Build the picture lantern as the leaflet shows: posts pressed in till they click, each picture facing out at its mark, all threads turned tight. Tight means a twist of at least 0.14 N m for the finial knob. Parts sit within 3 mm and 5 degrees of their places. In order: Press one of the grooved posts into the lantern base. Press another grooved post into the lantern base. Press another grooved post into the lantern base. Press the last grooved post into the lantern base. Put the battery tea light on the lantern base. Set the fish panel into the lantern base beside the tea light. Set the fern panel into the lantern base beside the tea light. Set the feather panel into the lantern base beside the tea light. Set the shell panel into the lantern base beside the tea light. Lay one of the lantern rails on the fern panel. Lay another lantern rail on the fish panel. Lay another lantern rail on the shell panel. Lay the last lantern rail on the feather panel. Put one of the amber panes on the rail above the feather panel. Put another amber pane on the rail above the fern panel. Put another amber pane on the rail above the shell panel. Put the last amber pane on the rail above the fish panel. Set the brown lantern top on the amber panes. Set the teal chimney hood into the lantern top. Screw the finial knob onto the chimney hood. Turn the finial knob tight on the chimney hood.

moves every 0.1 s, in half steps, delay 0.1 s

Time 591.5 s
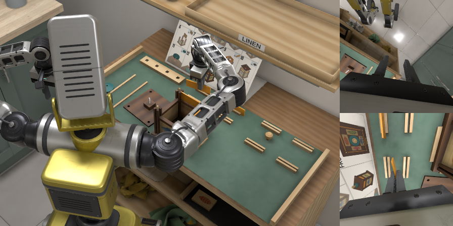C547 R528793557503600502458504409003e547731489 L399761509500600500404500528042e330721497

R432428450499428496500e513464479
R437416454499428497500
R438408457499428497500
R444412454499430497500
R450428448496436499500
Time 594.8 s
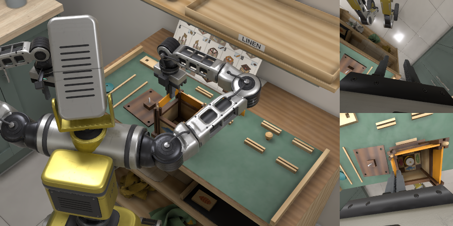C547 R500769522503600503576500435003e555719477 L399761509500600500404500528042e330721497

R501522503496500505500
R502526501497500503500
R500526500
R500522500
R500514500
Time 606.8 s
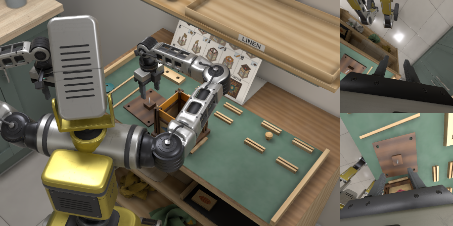C547 R479786543500600499571500571060e535727497 L399761510500600500404500528042e330721497

R497508508
R499502502
hold
hold
hold
R499518502
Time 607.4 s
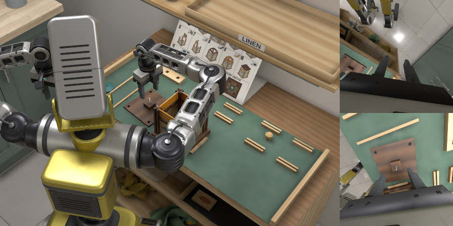C547 R478788546500600500571500570060e533728498 L399761510500600500404500528042e330721497

R499538502
R498550499
R500552500
R500548500
R499538502
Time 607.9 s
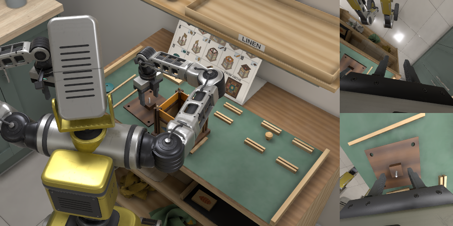C547 R478799546500600500571500570060e532733499 L399761509500600500404500528042e330721497

R500530500
R500524500500500500484
R500514500
hold
R500500500
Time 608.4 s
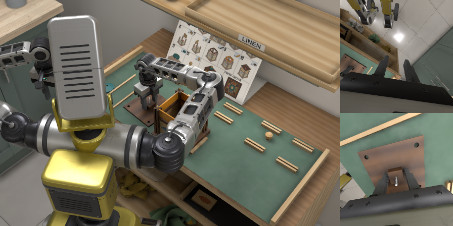C547 R478806546500600500571500570044e532737500 L399761510500600500404500528042e330721497

R500500500500500500460
R500500500500500500460
R500500500500500500490
R500500500500500500490
R500496500500500500490
R502478501500502500500
R503454503501506498500
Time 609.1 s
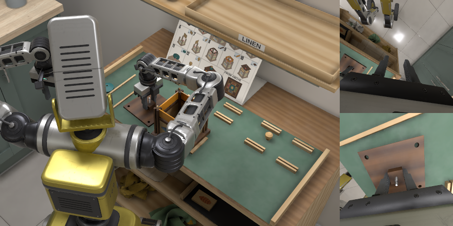C547 R478805546500600500572500570035e532737500 L399761510500600500404500528042e330721497

R508422509501514496500
R513398513500524494500
R518386516499532491500
R520388515499534489500
R520402509501532492500
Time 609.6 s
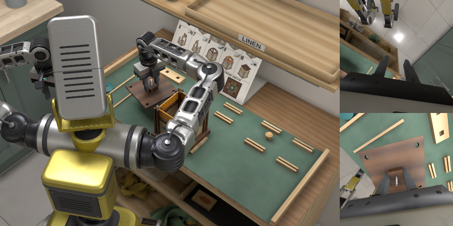C547 R481781549505600499584496554035e531726499 L399761510500600500404500528042e330721497

R519420500500530494500e492454491
R521440486499532496500e504462487
R526454471499536497500e521472480
R536468449499546502500e549482466
R543478428501558504500e569486451
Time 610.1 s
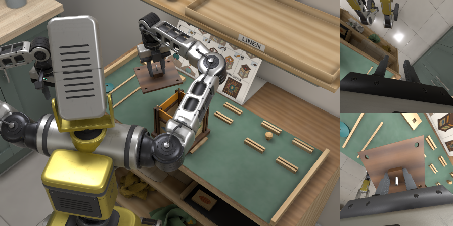C547 R488763545509600497597492524035e531715496 L399761510500600500404500528042e330721497

R552484412503570505500e583490433
R558488401504576506500e588494417
R560492402504576506500
R555494409505570504500
R545500426503558503500
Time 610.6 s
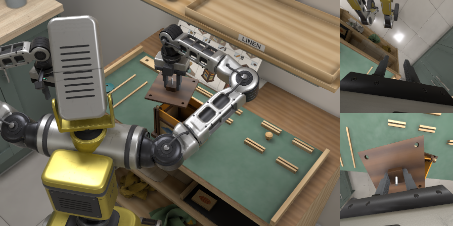C547 R503759521501600498591498459035e553713477 L399761509500600500404500528042e330721497

R533506445504542501500
R519514468502524501500
R509518486500512500500
hold
R500504500
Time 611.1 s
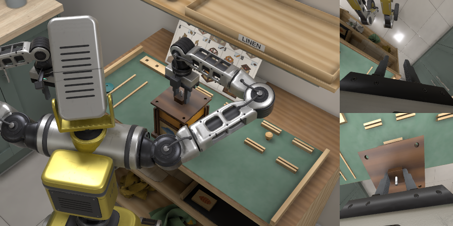C547 R509762510500600500576500435035e563716463 L399761510500600500404500528042e330721497

hold
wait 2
R500508500
R502518501
R502520501
R500516500
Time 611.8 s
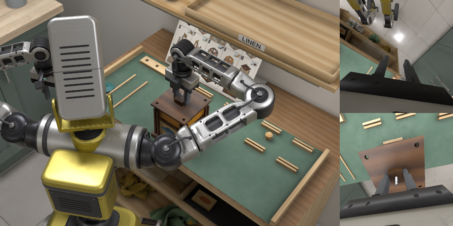C547 R509764511500600500576500435035e563717463 L399761510500600500404500528042e330721497

R498514499
R500512500
R500508500
hold
hold
